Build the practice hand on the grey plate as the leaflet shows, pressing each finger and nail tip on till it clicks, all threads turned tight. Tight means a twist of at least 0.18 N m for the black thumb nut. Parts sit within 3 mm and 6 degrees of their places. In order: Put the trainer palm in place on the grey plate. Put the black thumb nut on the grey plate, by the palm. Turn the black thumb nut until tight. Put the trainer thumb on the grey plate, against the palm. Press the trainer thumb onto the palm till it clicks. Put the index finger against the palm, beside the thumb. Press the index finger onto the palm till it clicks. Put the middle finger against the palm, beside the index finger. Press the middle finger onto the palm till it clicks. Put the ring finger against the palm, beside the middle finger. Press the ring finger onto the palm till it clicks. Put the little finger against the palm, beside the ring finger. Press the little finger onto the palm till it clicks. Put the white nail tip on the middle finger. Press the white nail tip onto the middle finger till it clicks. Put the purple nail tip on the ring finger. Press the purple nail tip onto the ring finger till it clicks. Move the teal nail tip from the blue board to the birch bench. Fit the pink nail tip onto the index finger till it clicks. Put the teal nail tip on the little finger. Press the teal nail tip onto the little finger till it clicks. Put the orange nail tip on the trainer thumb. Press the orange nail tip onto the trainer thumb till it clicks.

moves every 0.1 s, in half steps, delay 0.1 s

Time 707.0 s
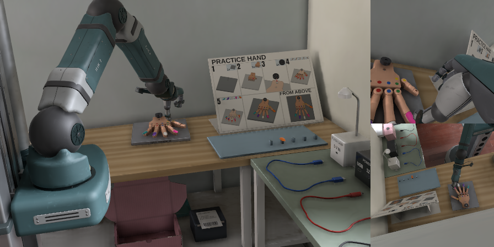C519 R485624641497592538557471576038t515509618i515579613m506543575e449524537

R598506423498536522500t501511491i502490498
R602508427500534520500t501511497i501489500
R605510433499532516500t501510499i500495500
R609514440499530512500t500504500i500498499
R614518450499526508500t500506498i502491496m500500498
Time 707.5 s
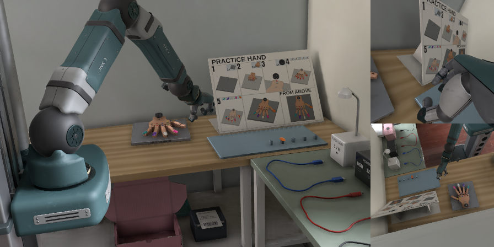C519 R509626624491591539582484555016t517525607i517568608m506543575e459523531

R619520456501524506500t500498500i500498500m501500500
R617520458501524506500t501501500
R617520460501524506500t500503499i500498500m500501500
R617520460501522506500t501512496i502489495m500500497
R619520460500522504500t500501500i500501500m499500500
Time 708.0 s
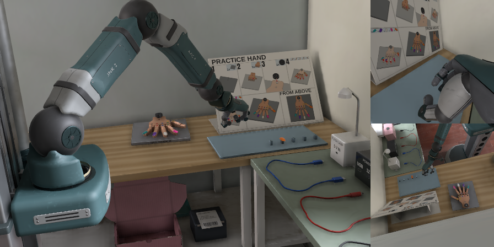C519 R538631614494591541592490537010t517529606i518563607m507544574e472531529

R617520460502522504500m500500501
R611520460503522506500
R597516465503518506500m500500501
R580512471502514504500
R558508479502510502500
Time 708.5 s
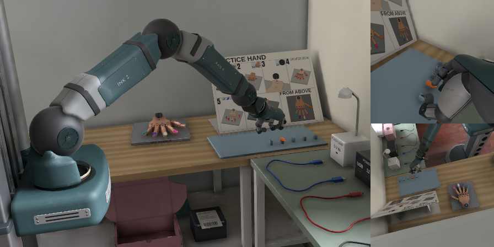C519 R565635605496590543598495520011t517529606i518565607m506544574e483543527

R541506484502508500500
R521504490
hold
R502500498500500500500
hold
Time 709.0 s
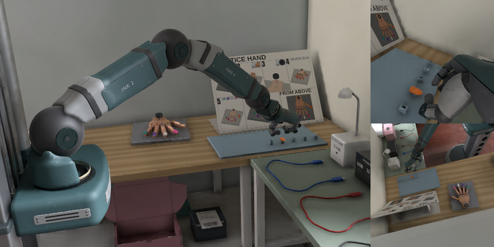C519 R572637603498590544599495515011t518529606i518565607m506543574e486546526

hold
R500506504
R503514510
R507522513498498500500
R509522515
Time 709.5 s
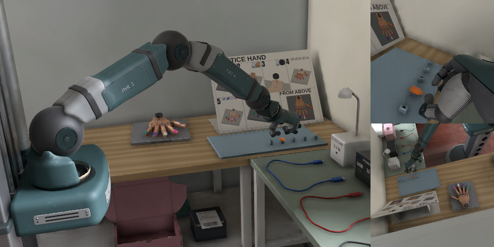C519 R572639604497590544599495515011t518529606i518565607m506543574e486550527

R507520513
R505514510500498500500
R502506504
hold
hold
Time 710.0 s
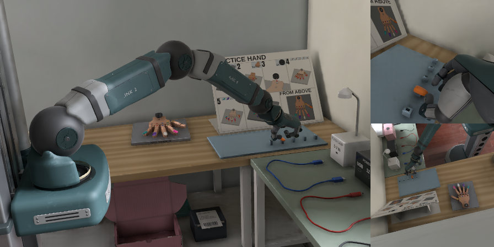C519 R574642606497590543598496517011t518529606i518565607m506543574e487554528

hold
R499506510502500500500
R496510520504502502500
R496512524504502502500
R498508520
R497510514502500500500
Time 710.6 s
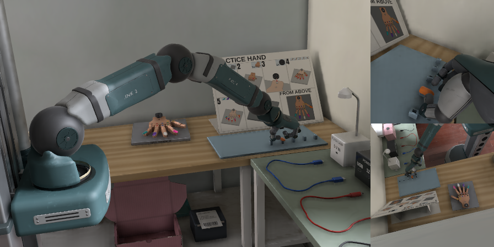C519 R573644610496589545599496516011t518529606i518565607m506543574e487558530

R497506512
R497506506
R498504504500500500500
hold
hold
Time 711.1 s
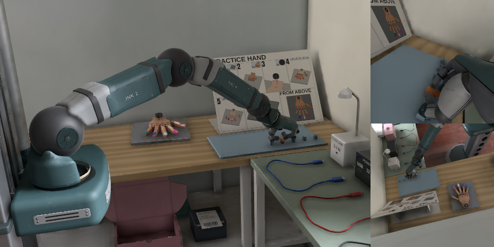C519 R573645612496589546599496516011t518529606i518565607m506543574e487559531

hold
Rt500505500i500495500
R502502498
hold
Ri501495500
Ri501495500
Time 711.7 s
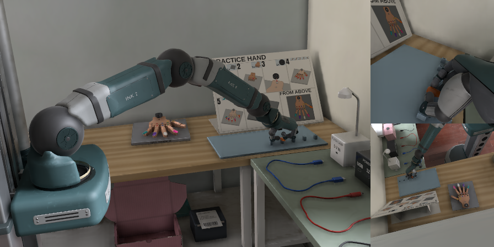C519 R573645612496589546599496516005t518532606i518561608m506543574e487559531

Rt499499500i500499500
R500502500t500499499i500499499m500500499
Rt500500499m500500497
Rt500501499i500498499
Rm500500497
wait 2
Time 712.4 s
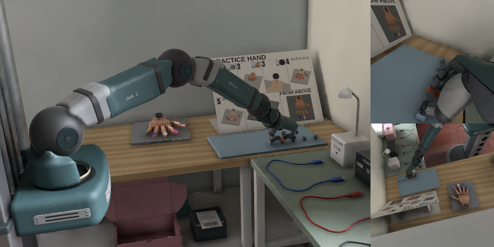C519 R573646612496589546599496516004t518533606i518559608m506544570e487560531

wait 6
R500500500
R500498500
R500496500
hold
R500494500
hold
